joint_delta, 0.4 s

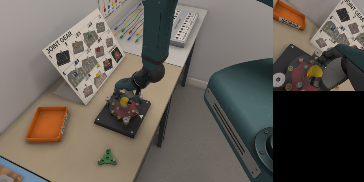R joints -43 69 110 -36 0, 410 342 95, 0 0 -100, 74 68 0, 27, tips 16 28 123, 24 70 125, 5 71 125. Torso joints 936. Base. Camera -152 409 733, 68 -14 -72, -20 -98 1

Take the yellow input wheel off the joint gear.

R542449544507499485t503532487i498481495m500480493 B500500500
